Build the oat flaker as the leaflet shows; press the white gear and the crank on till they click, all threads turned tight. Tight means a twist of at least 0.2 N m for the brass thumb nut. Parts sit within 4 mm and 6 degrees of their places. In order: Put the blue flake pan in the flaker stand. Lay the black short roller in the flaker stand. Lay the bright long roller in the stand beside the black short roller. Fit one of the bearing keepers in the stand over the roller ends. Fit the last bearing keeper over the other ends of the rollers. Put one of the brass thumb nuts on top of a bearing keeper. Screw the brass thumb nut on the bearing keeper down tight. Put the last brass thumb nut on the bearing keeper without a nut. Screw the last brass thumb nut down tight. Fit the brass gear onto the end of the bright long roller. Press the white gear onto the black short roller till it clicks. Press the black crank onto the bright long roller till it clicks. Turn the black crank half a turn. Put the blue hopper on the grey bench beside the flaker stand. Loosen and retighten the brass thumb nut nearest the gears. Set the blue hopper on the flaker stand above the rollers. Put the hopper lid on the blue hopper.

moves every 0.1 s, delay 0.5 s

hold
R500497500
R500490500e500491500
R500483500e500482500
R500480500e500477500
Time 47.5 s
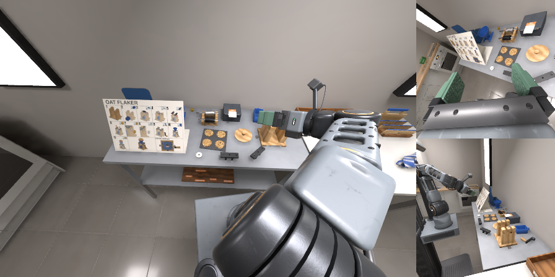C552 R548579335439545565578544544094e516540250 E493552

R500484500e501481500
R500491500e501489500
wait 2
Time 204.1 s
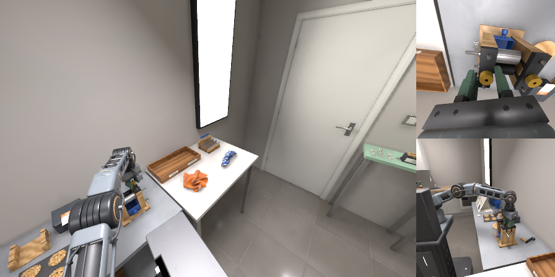C529 R397647389500600500478500402035e425590310 E370529

R500500499500466500500
R500500500500487500500
hold
hold
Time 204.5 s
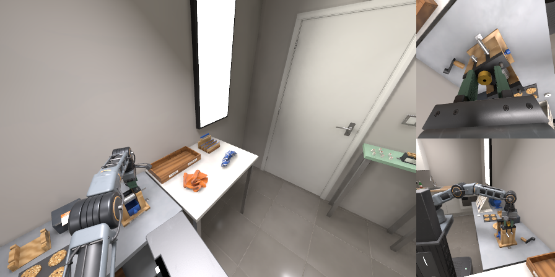C529 R396647389500600500559500419035e425590310 E370529

R500500500500501500484
hold
hold
hold
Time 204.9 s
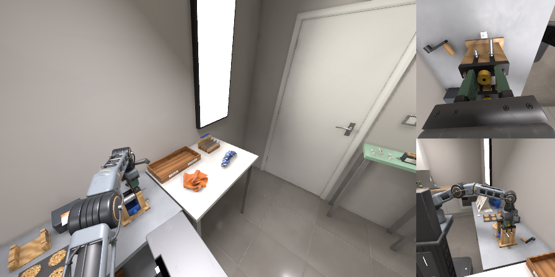C529 R396647389500600500581500441035e425590310 E370529

hold
hold
R502500498499504500500
R502500499500523500500
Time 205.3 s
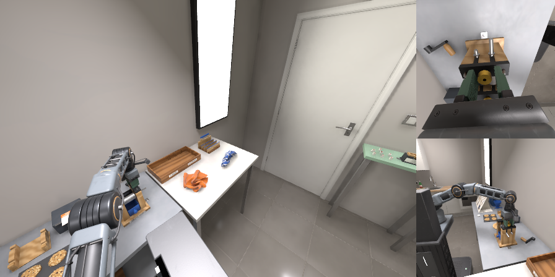C529 R396647389500600500580500440031e425590310 E370529

R502500499500545500500
R501500499500555500500
R501500499500558500500
R501500499500558500500
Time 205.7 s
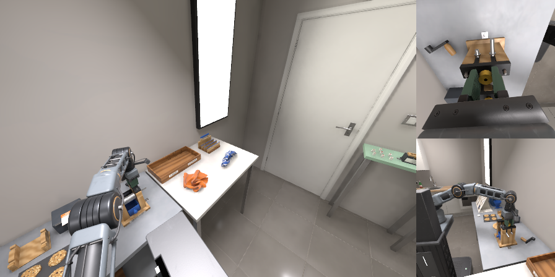C529 R396647389500600500579500439025e426590310 E370529

R501500500500558500500
R501500500500558500500
R501500500500558500500
R501500500500558500500
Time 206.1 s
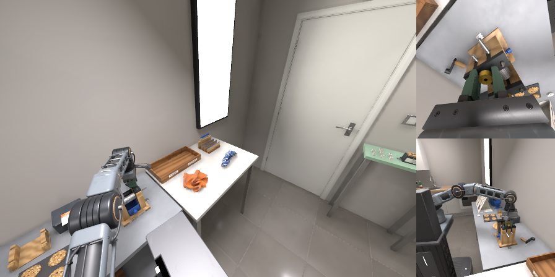C529 R396647389500600500518500402025e425590310 E370529

R501500500500559500500
R501500501500559500500
R501500501500558500500
R501500501500558500500
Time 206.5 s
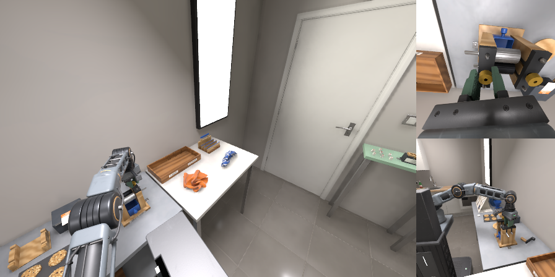C529 R396647389500600500438500421025e425590310 E370529

R502500501500558500500
R502500501500559500500
R502500501500558499500
R502500501500557499500
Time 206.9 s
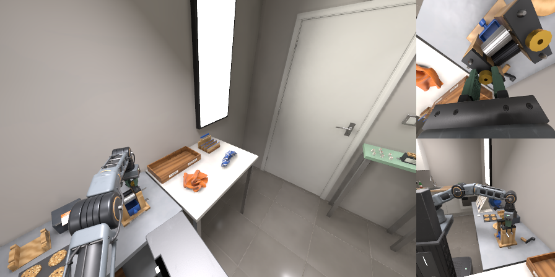C529 R396647389500600500400500495025e425590310 E370529

R502500501500558500500
R502500500500559500500
R503500500500558499500
R503500500500557499500
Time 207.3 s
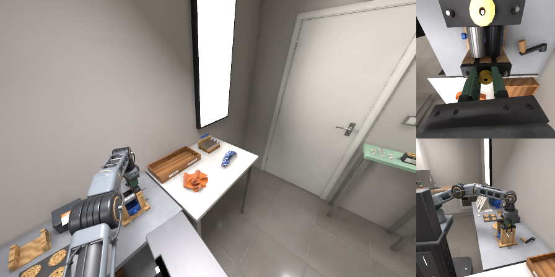C529 R396647389500600500430500572025e425591310 E370529

R503500500500559499500
R503500500500559499500
R503500499500555499500
R502500499500535499500
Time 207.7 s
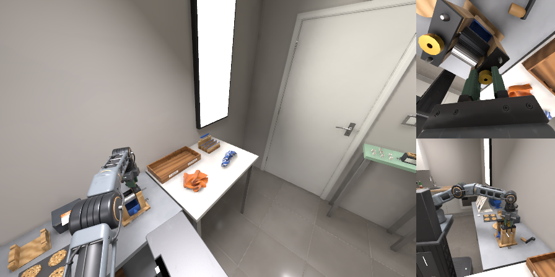C529 R396647389499600500507500600025e426590310 E370529

hold
hold
hold
R502500499500500500510
